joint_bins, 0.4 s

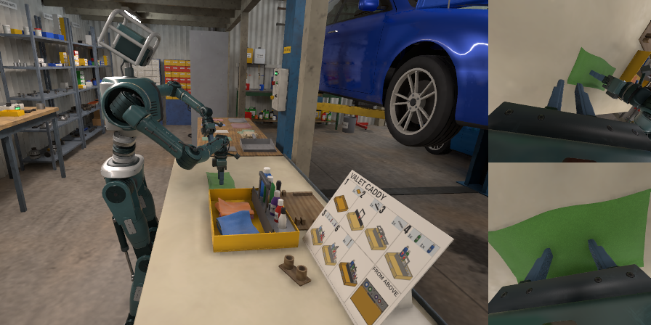R joints 49 11 -69 81 48 -93 60, 444 -12 14, 0 0 -100, 1 -100 0, 69. L joints 99 67 -121 116 -79 42 -128, 413 214 134, 15 -48 -87, 20 -84 50, 22. Torso joints 492. Base. Camera 306 -1448 588, 17 93 -31, 99 -16 4

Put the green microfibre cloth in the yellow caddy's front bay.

128 128 128 128 128 127 130 154 128 128 128 128 128 128 128 52 128 128 128 128
